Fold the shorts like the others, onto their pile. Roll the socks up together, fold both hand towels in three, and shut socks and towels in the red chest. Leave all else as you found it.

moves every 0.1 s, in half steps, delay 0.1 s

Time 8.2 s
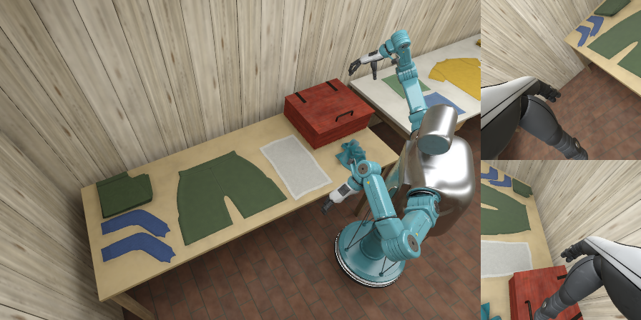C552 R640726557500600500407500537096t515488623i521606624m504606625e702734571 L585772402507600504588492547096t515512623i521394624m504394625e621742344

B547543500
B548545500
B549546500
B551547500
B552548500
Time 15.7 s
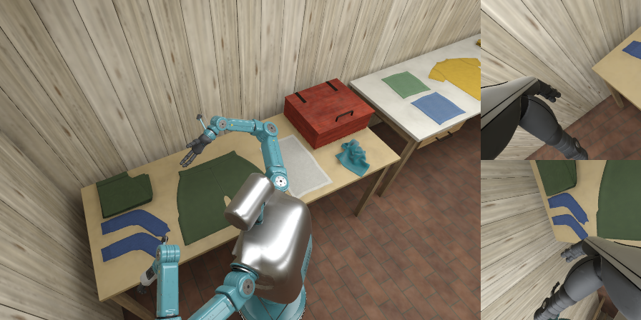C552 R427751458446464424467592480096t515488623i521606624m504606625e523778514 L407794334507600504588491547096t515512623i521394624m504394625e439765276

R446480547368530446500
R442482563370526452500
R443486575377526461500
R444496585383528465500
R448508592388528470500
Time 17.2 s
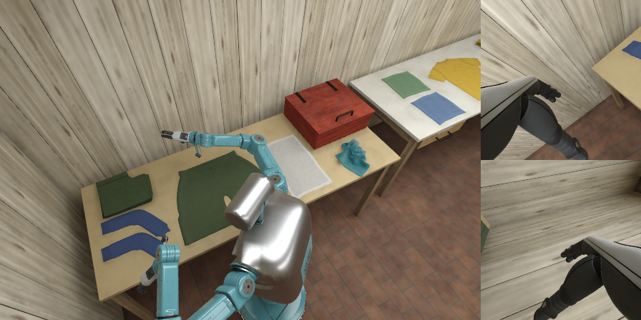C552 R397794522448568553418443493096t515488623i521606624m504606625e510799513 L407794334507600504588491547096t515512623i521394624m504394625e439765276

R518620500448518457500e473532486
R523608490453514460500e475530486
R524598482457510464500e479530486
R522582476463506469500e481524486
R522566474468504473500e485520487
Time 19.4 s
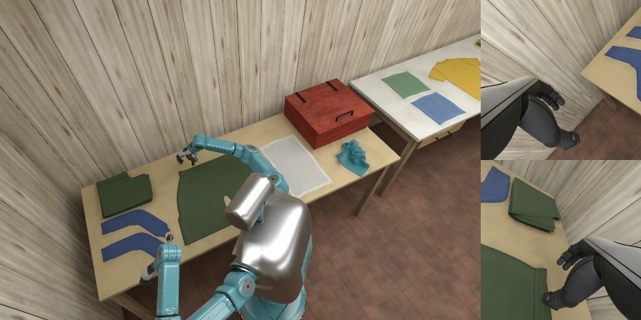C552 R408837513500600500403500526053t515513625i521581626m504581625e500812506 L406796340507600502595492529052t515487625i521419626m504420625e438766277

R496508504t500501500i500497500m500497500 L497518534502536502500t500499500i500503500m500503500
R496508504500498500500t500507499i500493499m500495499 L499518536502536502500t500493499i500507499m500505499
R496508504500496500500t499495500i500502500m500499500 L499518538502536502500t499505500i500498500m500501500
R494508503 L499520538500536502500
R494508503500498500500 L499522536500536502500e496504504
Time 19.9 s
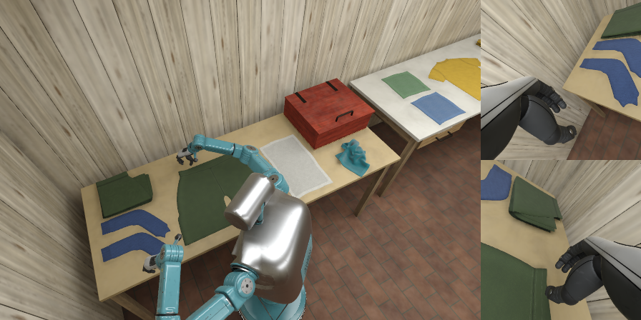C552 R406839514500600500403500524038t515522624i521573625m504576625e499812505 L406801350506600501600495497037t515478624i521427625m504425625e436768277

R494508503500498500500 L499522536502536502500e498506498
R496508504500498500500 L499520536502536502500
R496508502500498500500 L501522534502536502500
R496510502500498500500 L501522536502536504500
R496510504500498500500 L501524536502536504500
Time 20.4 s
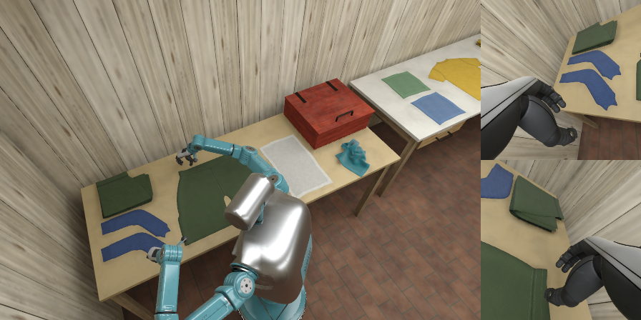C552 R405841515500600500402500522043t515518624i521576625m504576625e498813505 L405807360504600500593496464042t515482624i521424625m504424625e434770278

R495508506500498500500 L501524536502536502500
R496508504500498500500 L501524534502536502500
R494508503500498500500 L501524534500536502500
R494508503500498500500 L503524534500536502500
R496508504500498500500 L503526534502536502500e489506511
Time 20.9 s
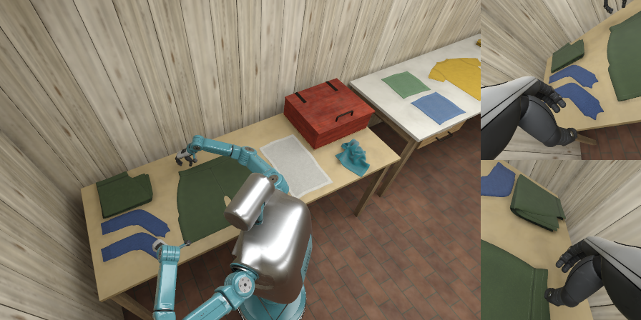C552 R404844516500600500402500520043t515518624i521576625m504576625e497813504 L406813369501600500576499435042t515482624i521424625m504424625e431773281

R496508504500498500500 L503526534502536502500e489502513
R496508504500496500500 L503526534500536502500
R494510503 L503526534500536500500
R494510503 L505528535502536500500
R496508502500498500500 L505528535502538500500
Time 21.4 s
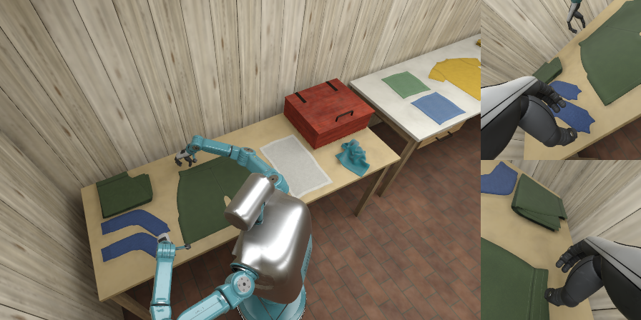C552 R402846517500600500402500518043t515518624i521576625m504576625e495814503 L407820379500600499550500413042t515482624i521424625m504424625e427775285

R496508504 L505530533500538500500
R496508504500498500500 L505530535500536500500
R494508503 L507530535500536500500
R494508503500498500500 L507532535500536500500
R496508504500496500500 L507534533500536500500
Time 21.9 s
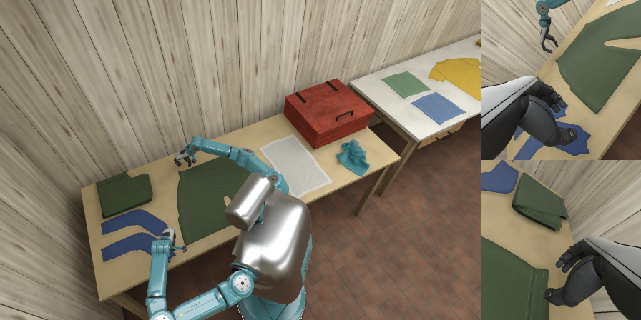C552 R401848518500600500401500516043t515518624i521576625m504576625e494814502 L408828387500600500521500402042t515482624i521424625m504424625e422778293

R496510504 L509534533500536500500e481512534
R496510504502498500500 L509532535500536500500
R496508504 L509534535500536500500
R496508504500498500500 L509536533500536500500
R494508503 L509536533502538500500
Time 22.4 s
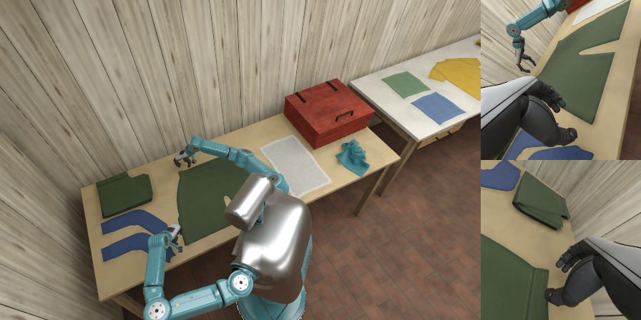C552 R400851519501600501401500514043t515518624i521576625m504576625e492814501 L411838397500600500484500401042t515482624i521424625m504424625e416783304

R494508503500498500500 L511536533502538500500
R496508504500496500500 L511536533500536500500
R496508504 L509536531500532500500
R496508502 L509532529500530502500
R496506502500498500500 L508528523500526502500
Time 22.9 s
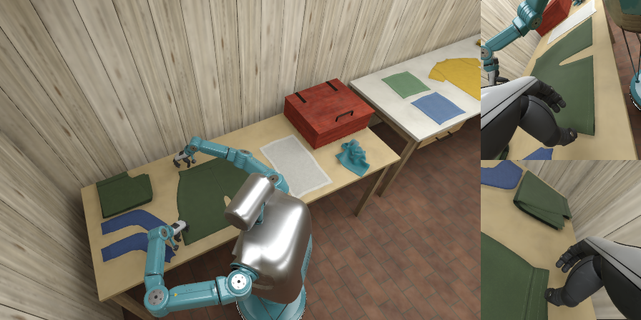C552 R399853520501600501401501512043t515518624i521576625m504576625e491814500 L413846405500600500454500411042t515482624i521424625m504424625e412792317

R498506502 L506524521500522500500
R498504502 L507520517500518500500e497510532
R498504502 L505516512500514500500e498504524
L503510510500512500500
L501506506
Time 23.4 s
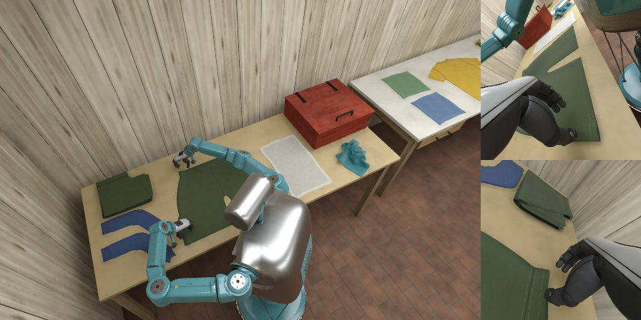C552 R398854520501600500401500511043t515518624i521576625m504576625e489814499 L415853411500600500436500423042t515482624i521424625m504424625e411796326

R500500500
hold
hold
R500514498500498500500 L502514498
R500528496 L504528498
R500534496 L504534496
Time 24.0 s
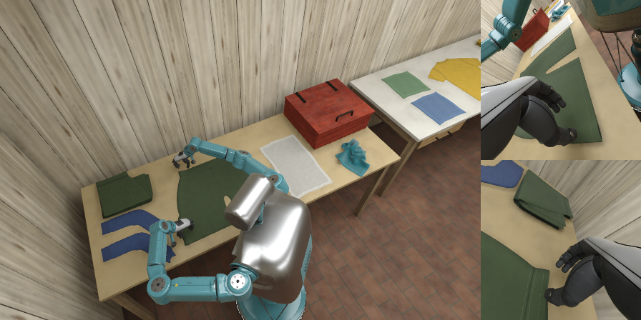C552 R397855520500600501401500510043t515518624i521576625m504576625e489815499 L416855412500600500433500425042t515482624i521424625m504424625e411797327

R498530496500500502500 L504530496
R500530496 L504530496
R500532496 L504532498
R498532496 L504532498
R498530496 L504530498
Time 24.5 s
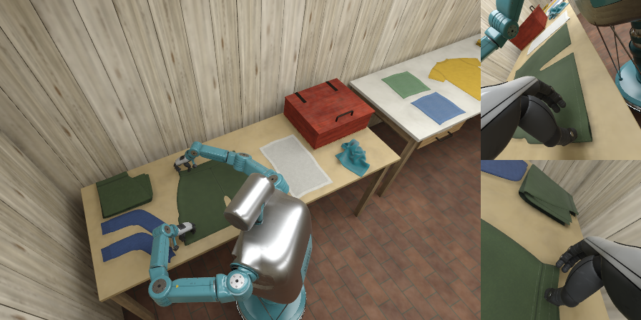C552 R398864519500600500400500510043t515518624i521576625m504576625e490819498 L417864411500600500434500425042t515482624i521424625m504424625e412802327

R500518498 L502518498
hold
hold
hold
R500502500 L500502500
R500506500 L500504500
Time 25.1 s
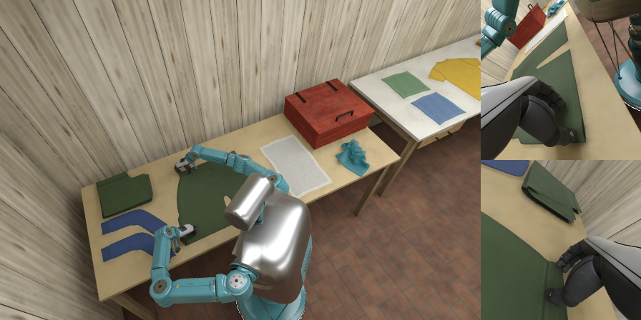C552 R397868519500600500400500510043t515518624i521576625m504576625e490820497 L418868411500600500433500425042t515482624i521424625m504424625e412804327

R500508500 L500506500
R500506500 L500508500
R500506500 L500508500
R500508498 L500506500
R500508498 L500506502
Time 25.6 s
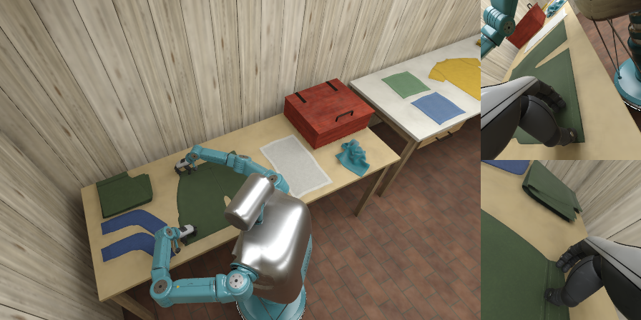C552 R397869519500600500400500510043t515518624i521576625m504576625e490821496 L418870411500600500433500425042t515482624i521424625m504424625e412805327

R500508500i500501500 L500506502
Rt501500501m500500501 L500506500i500499500
Lt500501501m500499501
hold
L498506500500502502500
Rm500501500
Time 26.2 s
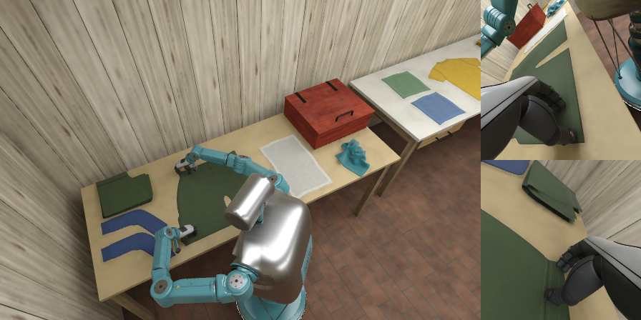C552 R397869519499600501400499510043t515518625i521576625m504576625e490821496 L418870411500600500434500425042t515482624i521425625m504425625e412806327

Lt500501500i500498501m500498501
Rt501503500i500498500m500497500 Lt500497500i500501501m500502501
R504508498t500505500i500496500m500495500 L502506502t500495500i500504500m500505500
R506508499i500496500m500495500 Lt500495500i500506500m500506500
R506510499t501506500i500496500m500495500 L502508504t500495500i500506500m500506500
R506508501t501505500i500496500m500495500 L504506504t500495500i500506500m500506500
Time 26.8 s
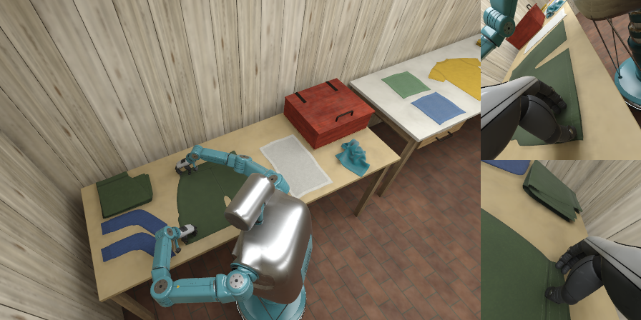C552 R398869519499600501400499510036t514521625i521572625m504571625e490821497 L418870411500600501433500426034t515478625i521429626m504429626e412806328

R506508501t501506500i500496500m500495500 L504508504t500495500i500506500m500506500
R506510501t501506500i500496500m500495500 Lt500495500i500506500m500506500
R508510499t501506500i500496500m500495500 L502508502t500494500i500506500m500506500
R506508499t500506499i500496500m500495500 L502508502t500494500i500507500m500506500
R506508499t500506500i500495500m500495500 L502508502t500494499i500507499m500506499
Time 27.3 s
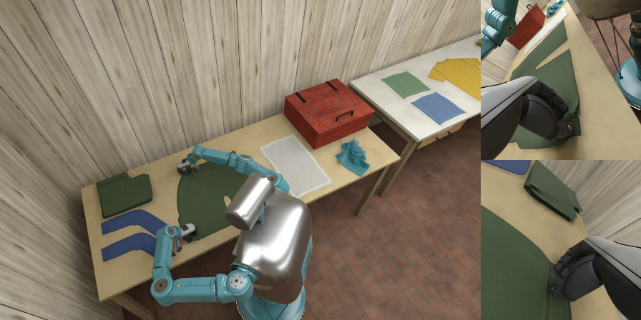C552 R400869518499600501400499510023t515527625i521567625m504564625e492822498 L419870413500600501433500426019t515471625i521436626m504437626e412806329

R506510501t501506500i500495500m500495500 L502508502t500494499i500507499m500506499
R506510501i500495500m500495500 L502508502t500494500i500507500m500506500
R506510501t501507499i500495500m500495500 L502506502i500506500m500505500
R508510499t500507499i500495500m500495500 L502508502498500500500t500495500i500507500m500506500
Ri500495500m500495500 L502508502t500493499i500508498m500506499
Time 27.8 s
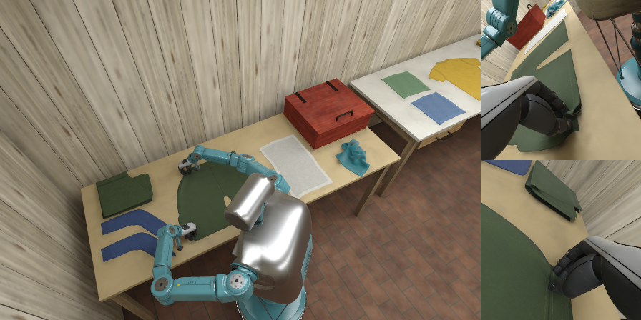C552 R401869518499600501400499510010t515533625i521560626m504557626e494823498 L420870414500600501433500426006t515465625i521444626m504444626e412806330

R504508500t500506500i500494500m500494500 Lt500495499i500509498m500507499
Ri500494500m500494500 Li500504499m500502499
R502510500i500493499m500494499 Lt502481494i498513495m500506497
Rt501502499i500492498m500498499 Lt504467486i497522490m501511494
Rt501512497m500495498 Lt506458478i497529485m501515492
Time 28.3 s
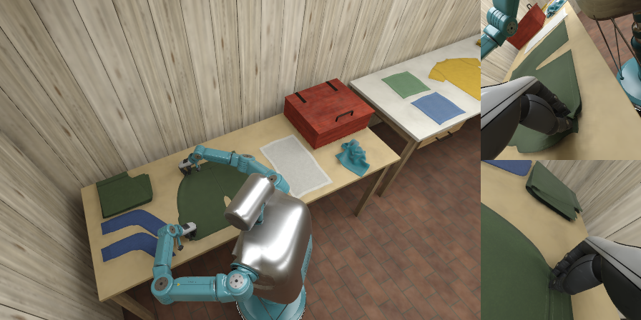C552 R401869518499600501400499510004t514534626i521554626m504552627e495823499 L420870414500600501433500426001t514464625i521448626m504447626e412806330

Rt503527490i499485493m501490495
Rt505539481i498477488m501486492 Li497528485
Rt506543478i497474486m501484491
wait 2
Ri498475486
Rt506543477i498474486
R502510502 L500506498
R502506502 L500498500
R502502502498498498500m502483491 L502490500
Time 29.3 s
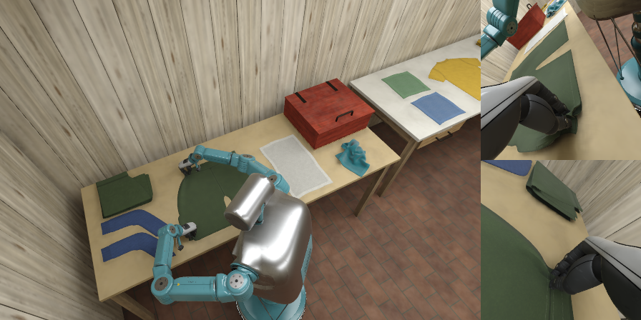C552 R401869518499600501400499510001t514536625i521551626m504553627e495823499 L421870414500600500433500426000t514463625i521448626m504448626e412806330

R504496502 L506478503500502500500
R504488504500498498500 L510468503500504500500
R504484504500498498500 L512462505
R504480504500496500500 L514462505498502498500
R504480504 L515462507498504498500
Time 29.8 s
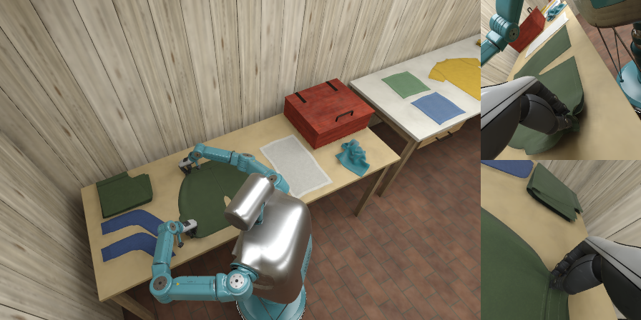C552 R402867519501600500400501508001t514536625i521551626m502552627e495822500 L423862415500600500432500427000t514463625i521448626m504448626e412803330

R504482504498498500500 L515462507e497474508
R504482502498496500500i497474486 L517464508500504500500
R504480502 L517466508500504500500
R506480505500498500500t507544477 L519466508500504500500
R506482505500496500500 L519466510500504500500
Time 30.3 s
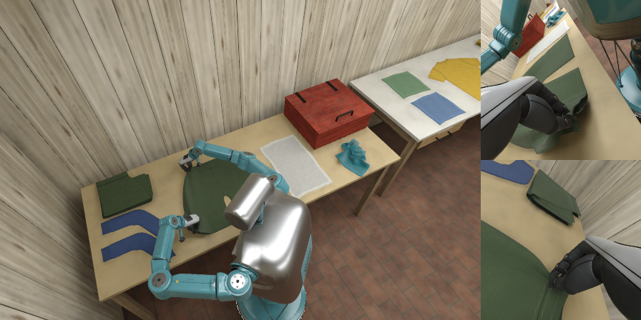C552 R403861520500600499400501505001t514535626i522551626m502552627e496820501 L427852417500600500429500429000t514463625i521448626m504448626e411797332

R505482507 L521466510500504500500
R505482507500496500500 L523468510500504500500
R506484505 L525468510500504498500
R506484505500498500500 L527468510500504498500
R507482507500496500500 L525470510500504500500
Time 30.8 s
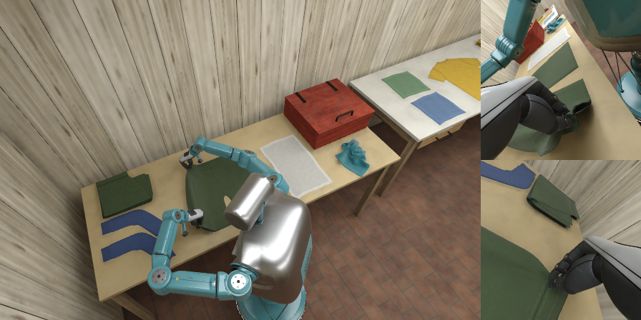C552 R405857521500600499400500502001t514536626i522551626m502552627e496818502 L433843420500600500427500432000t514463625i521448626m504448626e411793335

R507482507 L525474510500504500500e503478516
R506486505 L521480510
R504492502500498500500 L515484507500502500500
R502496502 L508492503
R500498502
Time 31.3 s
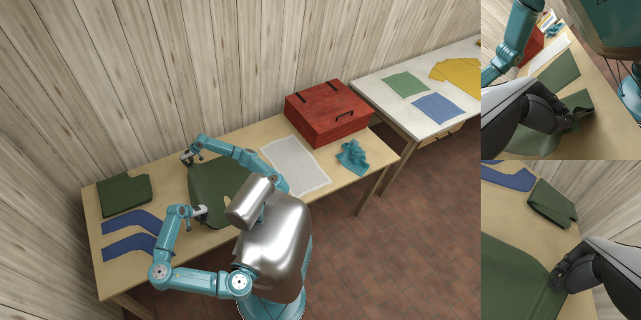C552 R407853522500600499400500499001t514536626i522551626m502552627e497816503 L439838422500600500425500434000t514463625i521448626m504448626e412788338

L500500500
hold
hold
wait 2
B499499500
B495495500
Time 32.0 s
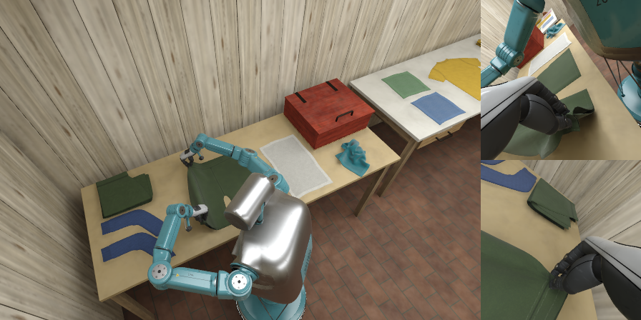C552 R407853522500600499400500499001t514536626i522551626m502552627e497816503 L439838422500600500425500434000t514463625i521448626m504448626e412788338

B488487500
B479477500
B472468500
B466461500
B461457501
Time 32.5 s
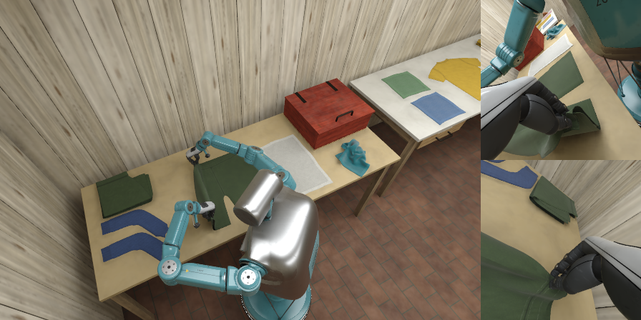C552 R415853526501600499400501499001t514536626i522551626m502552627e509816509 L447838426500600500425500434000t514463625i521448626m504448626e423788344

B459455501
B459454500
B461456500
B465461500
B470467500
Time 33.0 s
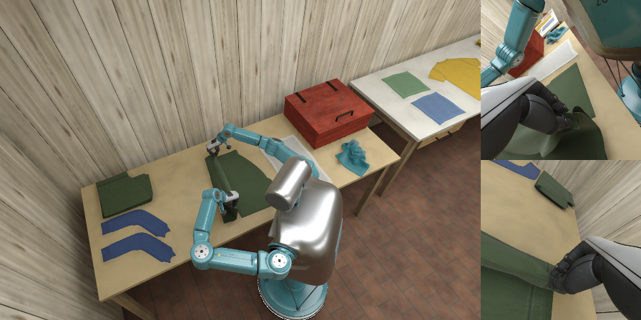C552 R447853542500600499400500499001t514536626i522551626m502552627e538816524 L480838443500600500425500434000t514463625i521448626m504448626e453788358

B477474500
B485483501
B493493500
hold
hold
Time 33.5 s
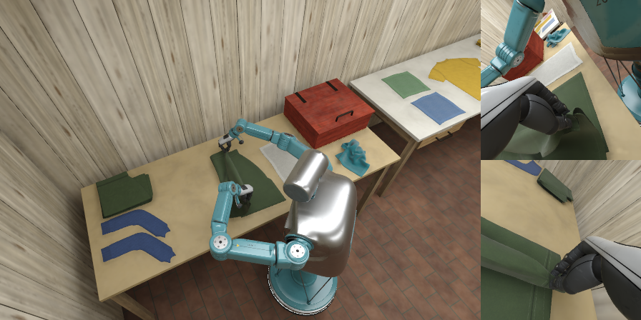C552 R463853550500600499400500499001t514536626i522551626m502552627e553816531 L495838450500600499425500434000t514463625i521448626m504448626e468788366

hold
hold
R500500500
hold
hold
hold
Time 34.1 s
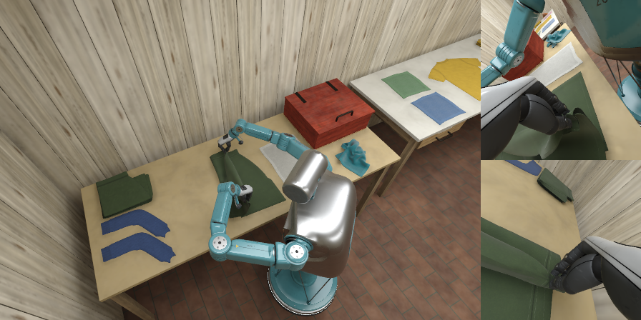C552 R462853549500600499400500499001t514536626i522551626m502552627e553816531 L495838450500600500425500434000t514463625i521448626m504448626e468788365

hold
R502502500499500506500 L506502503498500502500
R504504502499500512500 L511506507496502504500
R508504503501498516500 L519508512495502508500
R508506503500498518500 L521508512493502509500
R508506503500500520500 L523510512493502509500
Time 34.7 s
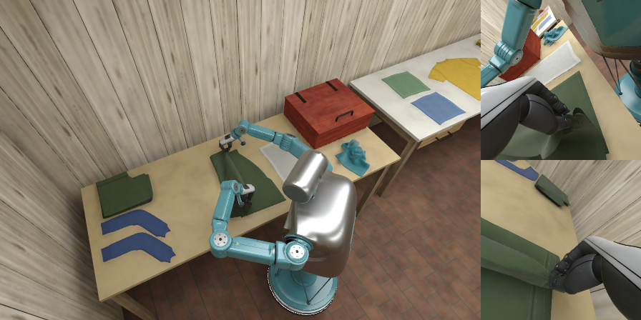C552 R463854550491600499400491498001t514536626i522551626m502552627e557818532 L497839451496600497425495435000t514463625i521448626m504448626e468787368

R510508505500500522500 L523510512493502507500
R510508503500498522500 L523510512493502509500
R508506503498498522500 L523510512493504509500
R508508503498498522500m504482490 L523510514493504509500
R508508505500500522500 L523510514493502507500
